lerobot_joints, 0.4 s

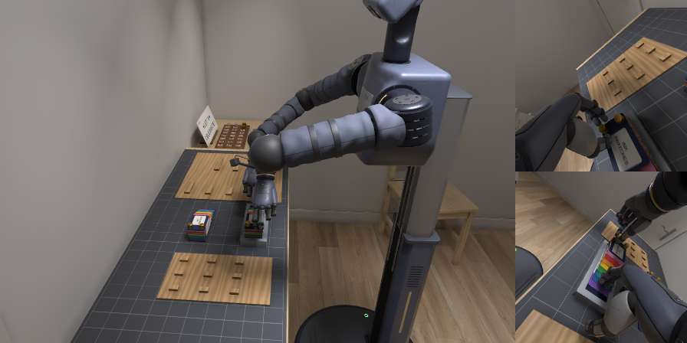R joints 46 48 -76 100 86 -46 -49, 425 -121 54, 1 2 -100, 4 100 2, 68, tips 15 5 124, 24 88 125, 6 88 126, -10 41 66, -22 39 59. L joints 77 7 -114 94 -105 103 0, 415 71 90, 0 0 -100, -4 -100 0, 22, tips 15 -29 124, 24 -65 125, 6 -66 125, -10 -40 64, -22 -39 58. Torso joints 876. Base. Camera 389 1066 802, 3 -88 -47, -100 -3 0
{"right_j1.pos": 45.5, "right_j2.pos": 47.9, "right_j3.pos": -76.5, "right_j4.pos": 100.1, "right_j5.pos": 85.9, "right_j6.pos": -46.3, "right_j7.pos": -49.3, "right_grip.pos": 71, "right_thumb_x.pos": 15.0, "right_thumb_y.pos": 5.2, "right_thumb_z.pos": 124.2, "right_index_x.pos": 24.0, "right_index_y.pos": 88.0, "right_index_z.pos": 124.9, "right_middle_x.pos": 6.3, "right_middle_y.pos": 87.9, "right_middle_z.pos": 125.5, "right_ring_x.pos": -10.0, "right_ring_y.pos": 40.5, "right_ring_z.pos": 65.7, "right_little_x.pos": -21.6, "right_little_y.pos": 39.2, "right_little_z.pos": 59.3, "left_j1.pos": 77.3, "left_j2.pos": 7.3, "left_j3.pos": -114.1, "left_j4.pos": 93.7, "left_j5.pos": -105.3, "left_j6.pos": 102.9, "left_j7.pos": 0.4, "left_grip.pos": 23, "left_thumb_x.pos": 15.4, "left_thumb_y.pos": -28.7, "left_thumb_z.pos": 123.9, "left_index_x.pos": 23.9, "left_index_y.pos": -65.3, "left_index_z.pos": 125.0, "left_middle_x.pos": 5.8, "left_middle_y.pos": -65.9, "left_middle_z.pos": 125.2, "left_ring_x.pos": -9.8, "left_ring_y.pos": -39.7, "left_ring_z.pos": 64.3, "left_little_x.pos": -21.6, "left_little_y.pos": -39.2, "left_little_z.pos": 57.7, "t1.pos": 876.2, "forward.pos": 0.0, "left.pos": 0.0, "turn_left.pos": 0.0}

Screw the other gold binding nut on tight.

{"right_j1.pos": 45.6, "right_j2.pos": 47.4, "right_j3.pos": -77.0, "right_j4.pos": 99.4, "right_j5.pos": 85.3, "right_j6.pos": -46.8, "right_j7.pos": -48.7, "right_grip.pos": 71, "right_thumb_x.pos": 15.2, "right_thumb_y.pos": 5.2, "right_thumb_z.pos": 124.3, "right_index_x.pos": 24.0, "right_index_y.pos": 88.1, "right_index_z.pos": 124.9, "right_middle_x.pos": 6.3, "right_middle_y.pos": 89.4, "right_middle_z.pos": 126.9, "right_ring_x.pos": -10.0, "right_ring_y.pos": 40.6, "right_ring_z.pos": 65.8, "right_little_x.pos": -21.2, "right_little_y.pos": 39.7, "right_little_z.pos": 58.9, "left_j1.pos": 77.5, "left_j2.pos": 7.5, "left_j3.pos": -114.0, "left_j4.pos": 94.0, "left_j5.pos": -105.2, "left_j6.pos": 103.0, "left_j7.pos": 0.4, "left_grip.pos": 23, "left_thumb_x.pos": 15.6, "left_thumb_y.pos": -28.7, "left_thumb_z.pos": 123.9, "left_index_x.pos": 23.9, "left_index_y.pos": -64.6, "left_index_z.pos": 125.0, "left_middle_x.pos": 6.5, "left_middle_y.pos": -66.6, "left_middle_z.pos": 124.5, "left_ring_x.pos": -9.8, "left_ring_y.pos": -39.9, "left_ring_z.pos": 66.0, "left_little_x.pos": -21.0, "left_little_y.pos": -39.2, "left_little_z.pos": 59.5, "t1.pos": 875.9, "forward.pos": -0.1, "left.pos": 0.0, "turn_left.pos": 0.0}
